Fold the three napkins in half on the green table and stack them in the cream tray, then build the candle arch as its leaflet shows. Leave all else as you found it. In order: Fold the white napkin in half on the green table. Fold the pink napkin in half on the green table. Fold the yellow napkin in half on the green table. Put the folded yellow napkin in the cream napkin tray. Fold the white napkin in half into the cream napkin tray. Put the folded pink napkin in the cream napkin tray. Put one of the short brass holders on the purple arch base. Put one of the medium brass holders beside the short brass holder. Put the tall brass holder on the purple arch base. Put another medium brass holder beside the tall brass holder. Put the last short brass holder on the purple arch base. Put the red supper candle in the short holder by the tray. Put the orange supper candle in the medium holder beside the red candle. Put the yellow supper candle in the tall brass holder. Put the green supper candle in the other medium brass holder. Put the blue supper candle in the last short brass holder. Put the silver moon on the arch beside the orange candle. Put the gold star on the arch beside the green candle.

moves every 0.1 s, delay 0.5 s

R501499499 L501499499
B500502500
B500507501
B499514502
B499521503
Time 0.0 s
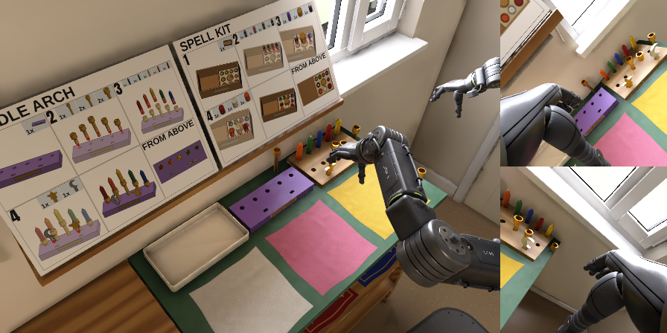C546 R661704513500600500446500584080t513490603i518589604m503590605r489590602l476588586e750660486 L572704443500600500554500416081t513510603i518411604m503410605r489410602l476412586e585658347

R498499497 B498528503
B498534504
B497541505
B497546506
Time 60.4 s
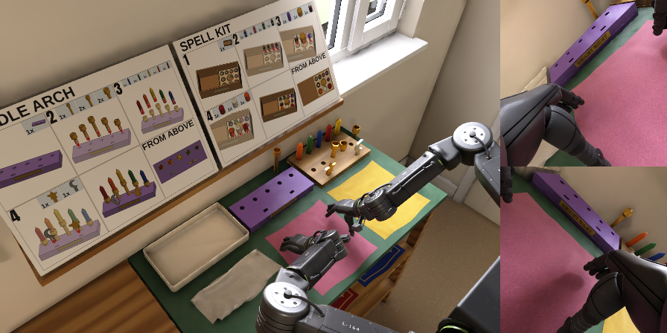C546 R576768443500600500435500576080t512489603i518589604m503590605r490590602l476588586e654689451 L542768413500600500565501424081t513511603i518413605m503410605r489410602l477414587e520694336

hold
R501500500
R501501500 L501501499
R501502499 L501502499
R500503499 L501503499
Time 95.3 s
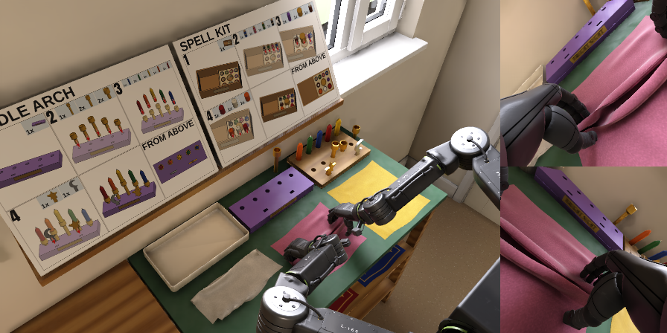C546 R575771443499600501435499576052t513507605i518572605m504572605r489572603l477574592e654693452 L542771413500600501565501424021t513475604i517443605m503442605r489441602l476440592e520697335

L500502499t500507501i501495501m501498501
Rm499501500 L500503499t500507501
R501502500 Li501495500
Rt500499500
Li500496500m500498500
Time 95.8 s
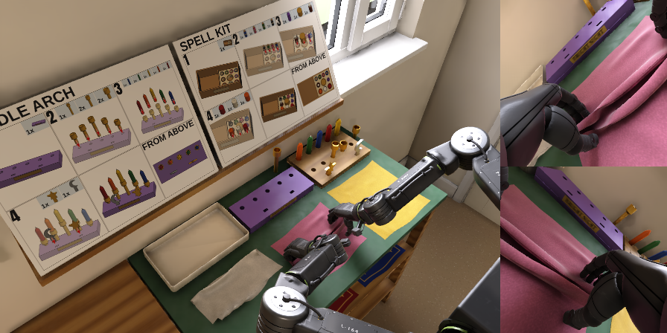C546 R575771443499600501435499576052t513507605i518572605m503572605r489572603l477574592e654693452 L542771413500600501565501424027t513481604i518442606m504441605r489440602l476439592e520697335

Rm500501500 L501502499
R501503500
Lm499499500
R501502500 L501503499t500496500i500503500m499501500r500504500l500504500
Rt501500500 Lt501489497i499506499m500503499
Lt501483496i499509498m500505499
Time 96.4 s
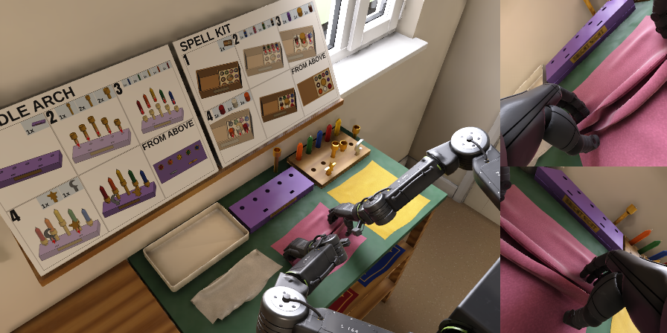C546 R575771443499600500435499576052t512507605i518572605m503572605r489572603l477574592e654693452 L542771413500600500565500424030t513481605i518438605m504440605r489440602l476439592e520697335

Lt501486496r500502500l501502500
Lt500497499i500505499r500502500l501502500
Lt500504501i500503500r500503500l500502500
Lt499506502i500501500l500502500
L501503498t499506502m500499500
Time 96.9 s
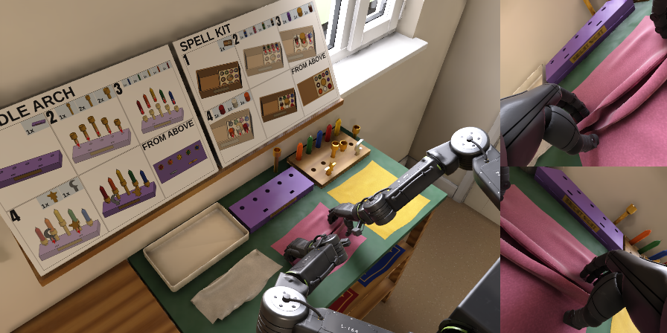C546 R576771443499600500435499576052t513507604i518572605m503572605r489572603l477574592e654693452 L542771413500600501565501424019t513472603i517440605m503442604r489444602l476442592e520698335

Rm501501501 Lm500499501
Lt500503501i500501501
R500503500 Lt500503501
Lt500503501
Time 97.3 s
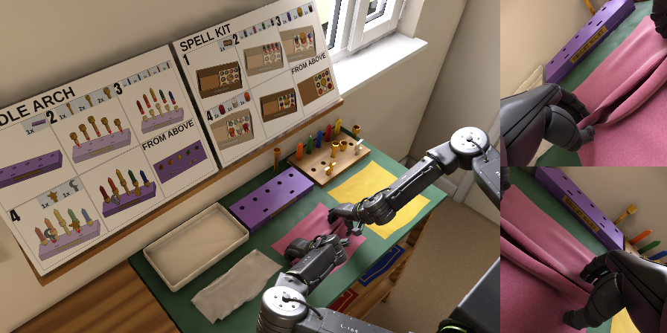C546 R575771443499600500435499576052t513507604i518572605m503572605r489572603l477574592e654693452 L542771413500600501565501424014t513470602i517442605m503444604r489446602l477444592e520698335

Lr500501500l500501500
R500502500 Lm500501500
Ll500501500
Rm500501500
hold
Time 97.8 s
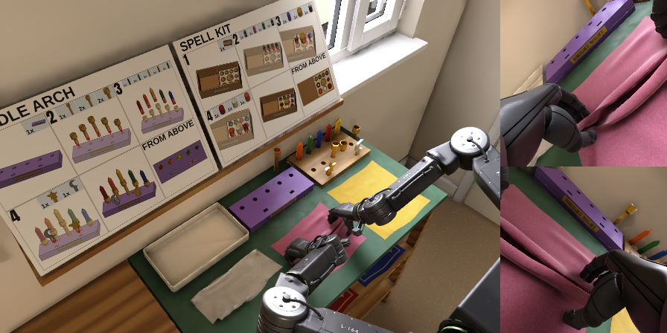C546 R576771443499600501435499576052t513507604i518572605m504572605r489572603l477574592e654693452 L542771413499600501565501424019t513475604i517442605m503444605r489447602l477445592e520698335

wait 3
L501503499
hold
Rm499501501
hold
Rt500501501
R501503500
hold
R501502500t501501500m500502500
Rm501502500 L500504499
hold
hold
L501503498
Rm500501500 Lt500502500m500499500r500499500l500498500
R500503500t501500499 Lt500503501r500496500l500496500
Lm500498500r500494500l500494500
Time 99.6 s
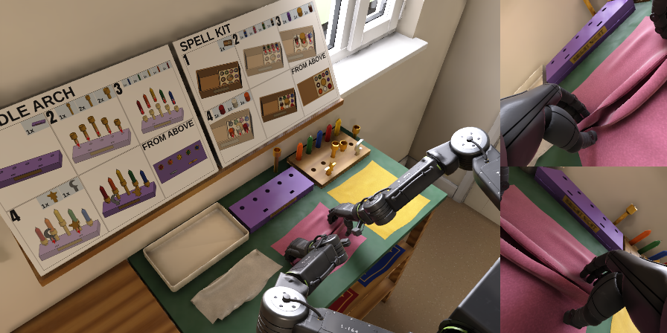C546 R576771443499600500435499576052t513507605i518572605m503572605r489572603l477574592e654693452 L542771413500600501565501424019t513475604i517442605m503444605r489448602l477446592e520698335

R501502500 Lt500503501
Lt500504501
L500504499t500505500
Lt500506500
R500502500t500501501 L501503499
Lt500505501i501500500
hold
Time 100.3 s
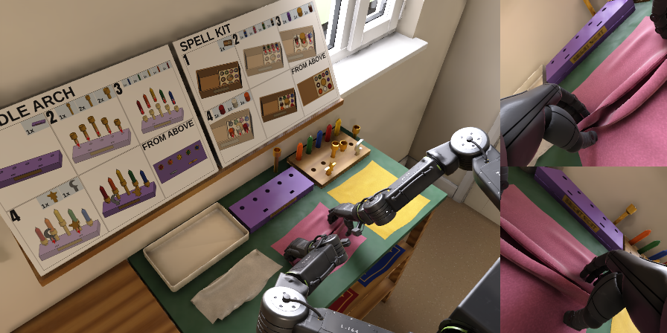C546 R575771443499600501435499576052t513507604i518572605m503572605r489572603l477574592e654693452 L542771413500600501565501424021t513475604i517442606m503443605r489443602l477441592e520698335

Lt500501500i500502499r500503500l500503500
L501504499t500495499i500504499m500502500r500506500l500506500
Lt501490498i500507499
L501503499t501486497i500507499m500504499
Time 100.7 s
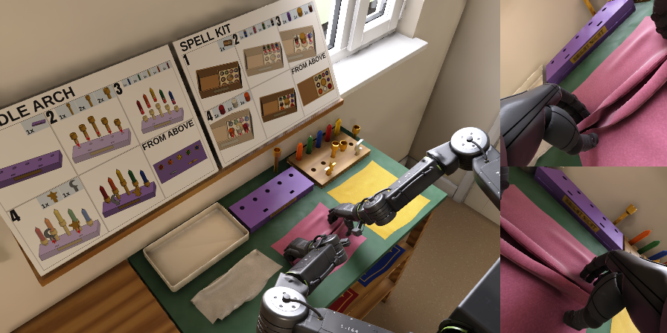C546 R576771443499600501435499576052t513507604i518572605m503572605r489572603l477574592e654693452 L542771413500600501565501424024t513479604i517443605m503442605r489442602l477440592e520698335

Lt501489497r500502500l500502500
Lt500497500i500502500r500502500l500502500
Rt501501500m500501501 L501503498t499503501i500499500r500502500l500502500
R501502500 Lt499505502m500503501r500502500l500502500
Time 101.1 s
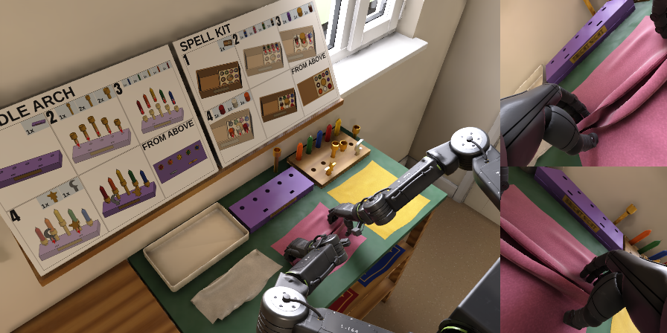C546 R575771443499600500435499576052t512507605i518572605m503572605r489572603l477574592e654693452 L542771413500600501565501424022t513478604i518445605m503442605r489446602l477444592e520698335

Lt499505502i500499501r500502500l500502500
Lt500504501
hold
Lm500502500r500501500l500501500
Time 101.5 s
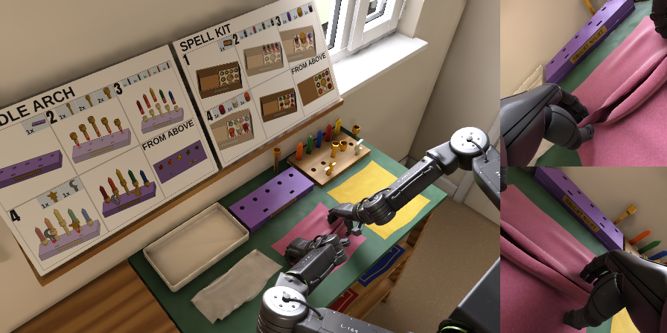C546 R575771443499600500435499576052t512507605i518572605m503572605r489572603l477574592e654693452 L542771413499600501565501424008t514467602i518450604m503444604r489449602l477447592e520698336

hold
Lt500502501
hold
L501503498
Rm501501500 Lr500501500
hold
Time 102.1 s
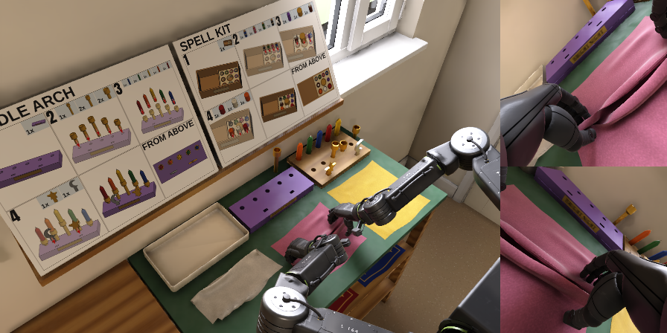C546 R575771443499600501435499576052t513507604i518572605m504572605r489572603l477574592e654693452 L542771413499600501565501424012t513472604i518449605m503445605r489452602l476450592e520698335

Ll500501500
hold
hold
Rm500501500
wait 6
Rm499500500
hold
hold
Rm500500501
hold
hold
hold
hold
Rm500501500
hold
R501503500
hold
R501502500 Lt500503500i500498500m500501500r500497500l500497500
Lt500504500i500496500m501500500r500493500l500493500
Lt500505501i500495501m500499501r500492500
Lm500499501l501494500
Lt499505502i500496501
L500503499t499505501
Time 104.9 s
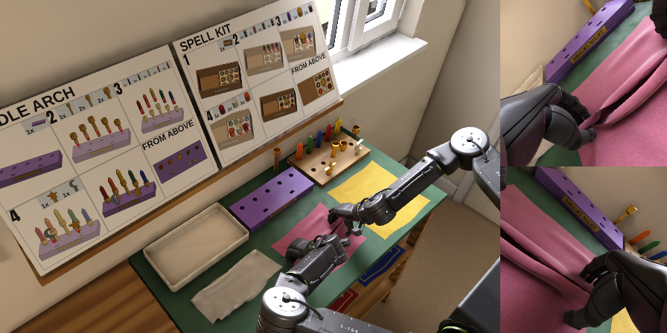C546 R575771443499600501435499576052t513507604i518572605m503572605r489572603l477574592e654693452 L542771413500600501565501424012t513472604i518449605m503445605r489453602l476451592e520698335

Lt499506501i500496500
hold
Lt499506501
Lt499507501i500498501
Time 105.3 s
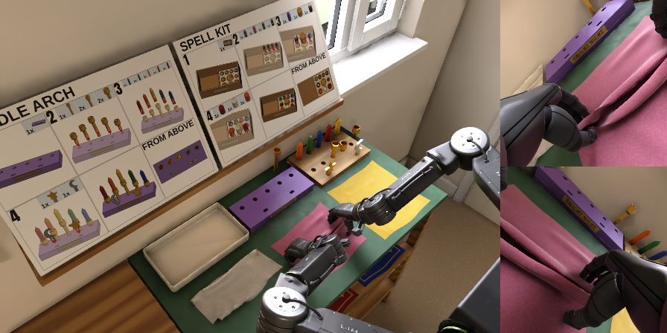C546 R576771443499600501435499576052t513507604i518572605m503572605r489572603l477574592e654693452 L542771413499600501565501424016t513474604i518447605m503445605r489445602l477444592e520698335

Li500501500
Lt499508501
R500503500 Li500501500
hold
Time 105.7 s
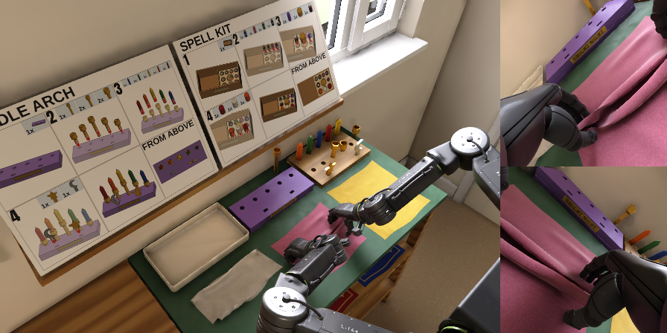C546 R576771443499600500435499576052t513507604i518572605m503572605r489572603l477574592e654693452 L542771413500600501565501424017t513474604i518444605m503445605r489444602l477443592e520698335

R501502500 Lm500498500
R501502500m500500501 Lt499507501i500501500
hold
Li500501500
L501503498t500502501i500502500r500503500l500503500
Lt500494499i500504499m500502500r500505500l500505500
Lt501489497i500506498m500503499
Li500507498m500503499r500503500l500503500
Lt501494499i500503500
Lt500502501i500499501l500501500
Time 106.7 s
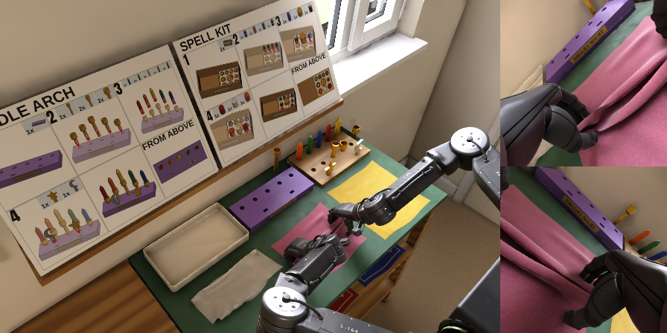C546 R575771443499600501435499576052t513507604i518572605m503572606r489572603l477574592e654693452 L542771413500600501565501424020t513477604i518444605m503444605r489444602l477443592e520698335

Lt499504502m500501501r500501500l500501500
L501503499r500502500l500502500
Rm500500499 Lt500503501
Lm500501501r500502500l500502500
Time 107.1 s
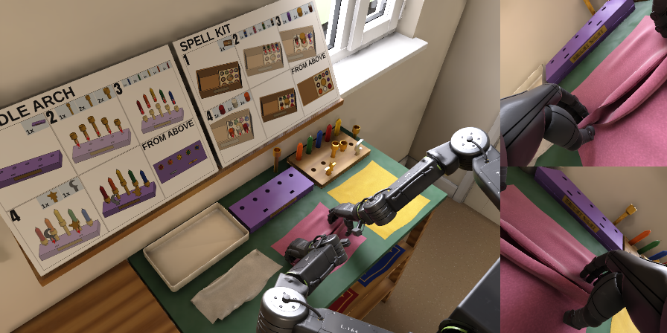C546 R575771443499600501435499576052t513507604i518572605m503572606r489572603l477574592e654694452 L542771413500600501565501424007t514468602i518450604m503446604r489449602l477448592e520698335

hold
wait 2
Lt499503501
hold
hold
